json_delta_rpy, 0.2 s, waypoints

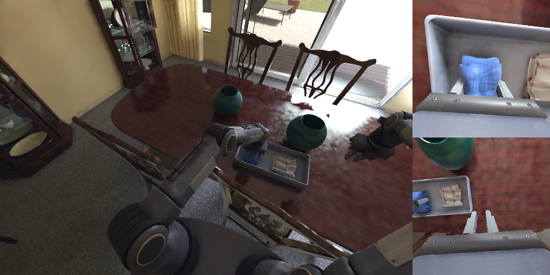R 571 -412 1001, 14 0 -99, -10 -100 -1, 20. L 635 -61 756, 13 -6 -99, -10 -99 4, 58. Base. Camera 46 22 1575, 59 20 -78, 32 -95 0

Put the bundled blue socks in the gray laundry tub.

{"right": {"position": {"x": 0.1, "y": -0.1, "z": -0.1}, "rotation": {"roll": -0.3, "pitch": 0.0, "yaw": -0.1}}, "left": {"position": {"x": -0.3, "y": -0.4, "z": 31.2}, "rotation": {"roll": -0.1, "pitch": 0.2, "yaw": 0.2}}, "base": {"forward": 0.1, "left": -0.3, "turn_left": 0.0}}
